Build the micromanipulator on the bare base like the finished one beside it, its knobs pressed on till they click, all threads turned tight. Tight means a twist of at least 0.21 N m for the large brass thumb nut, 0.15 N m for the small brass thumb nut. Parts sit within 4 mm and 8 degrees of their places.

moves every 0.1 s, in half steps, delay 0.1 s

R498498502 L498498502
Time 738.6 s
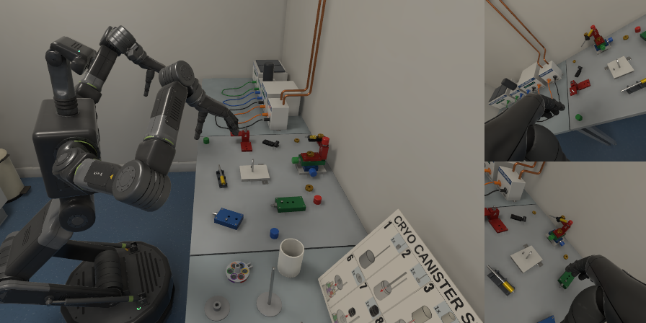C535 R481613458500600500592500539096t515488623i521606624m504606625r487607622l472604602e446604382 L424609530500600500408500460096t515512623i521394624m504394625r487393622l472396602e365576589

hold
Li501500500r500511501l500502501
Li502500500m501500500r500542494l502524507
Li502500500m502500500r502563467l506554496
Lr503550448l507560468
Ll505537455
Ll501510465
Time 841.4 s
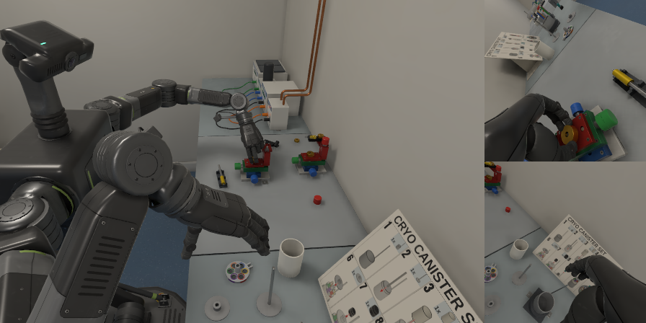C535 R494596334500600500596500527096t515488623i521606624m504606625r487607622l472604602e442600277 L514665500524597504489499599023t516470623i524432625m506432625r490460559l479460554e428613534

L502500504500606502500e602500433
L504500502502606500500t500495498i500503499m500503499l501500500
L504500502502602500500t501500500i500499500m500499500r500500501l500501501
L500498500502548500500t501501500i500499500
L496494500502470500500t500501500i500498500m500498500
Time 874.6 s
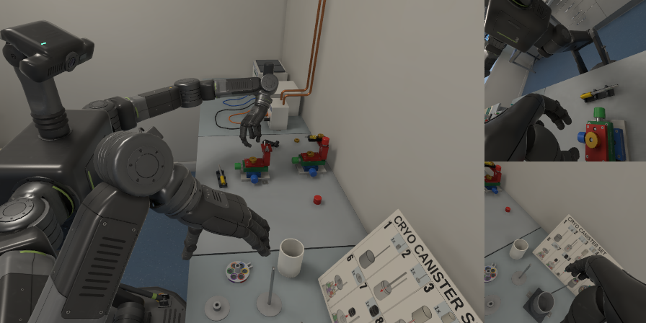C535 R494596334500600500596500527096t515488623i521606624m504606625r487607622l472604602e443600277 L514646501516597482575500566036t515479624i523428625m506428625r490460566l479461560e452604518

hold
hold
B500503498
B498512492
B497525483
B496538474
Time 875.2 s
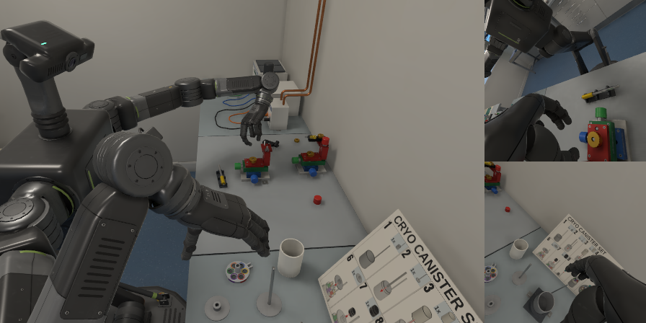C535 R494596334500600501597500526096t515488623i521606624m504606625r487607622l472604602e441600278 L514645501516597482576500565036t515479624i523428625m506428625r490460566l479461560e453604519

B495549467
B494556463
B494559460
B494560459
B494556461
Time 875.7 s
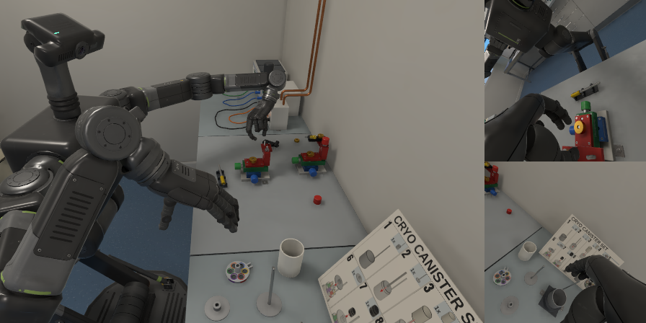C535 R480596349500600500599500515096t515488623i521606624m504606625r487607622l472604602e423600299 L521645513513597480583500556036t515479624i523428625m506428625r490460566l479461560e462604536

B494550466
B496541473
B497529480
B498516489
hold
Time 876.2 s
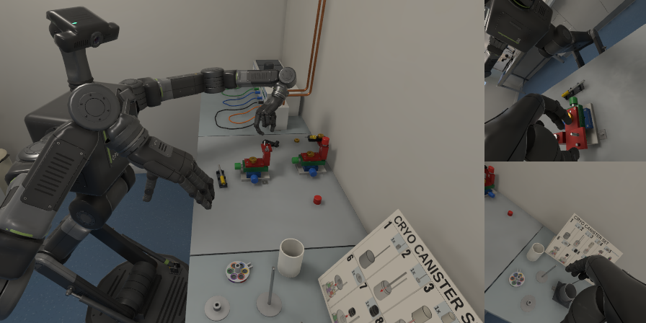C535 R470595364500600500600500503096t515488623i521606624m504606625r487607622l472604602e406600320 L529645522511597478589500546036t515479624i523428625m506428625r490460566l479461560e474604551

hold
hold
hold
hold
hold
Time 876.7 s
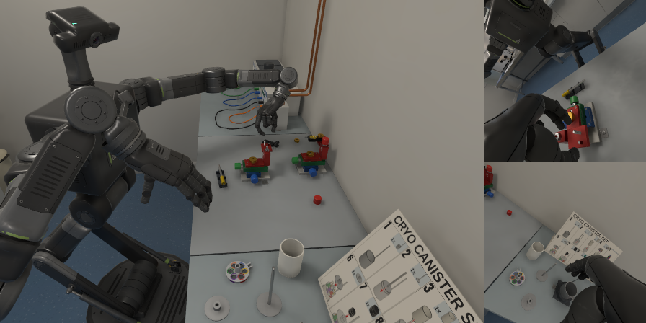C535 R469596363500600501600500503096t515488623i521606624m504606625r487607622l472604602e406600321 L529645520511597479589500545036t515479624i523428625m506428625r490460566l479461560e474604552

hold
hold
hold
L497502508500480500500t500502500i500498500m500497500
L498506518500458500500
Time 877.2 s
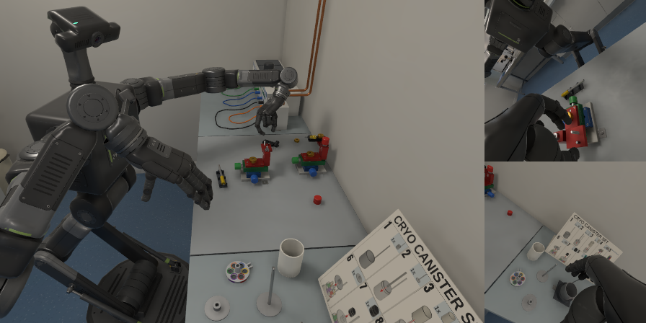C535 R470596364500600500600500503096t515488623i521606624m504606625r487607622l472604602e406600321 L529645521511597479589500545036t515479624i523428625m506428625r490460566l479461560e474604552

L499510526500442500500i500498500m500498500
L499510526500436500500
L501510526502432502500
L501510526500432502500e449500556
L501510524500432502500
